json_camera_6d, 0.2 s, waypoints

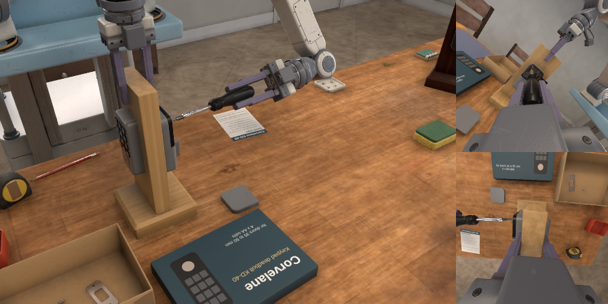R -163 -104 751, 1 81 59, -86 31 -41, 35. L 16 -115 867, -80 36 -47, -41 -91 1, 29. Camera 649, -1 -80 -60
{"right": {"position": [-0.163, -0.104, 0.751], "rotation": [0.515, 0.502, -0.694, -0.857, 0.312, -0.410], "gripper": 0.035}, "left": {"position": [0.016, -0.115, 0.867], "rotation": [0.429, -0.204, -0.880, -0.414, -0.910, 0.009], "gripper": 0.029}}

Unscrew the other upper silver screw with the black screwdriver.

{"right": {"position": [-0.163, -0.101, 0.758], "rotation": [0.506, 0.512, -0.694, -0.862, 0.310, -0.400], "gripper": 0.025}, "left": {"position": [-0.004, -0.129, 0.874], "rotation": [-0.036, -0.800, -0.599, -0.686, -0.416, 0.597], "gripper": 0.020}}
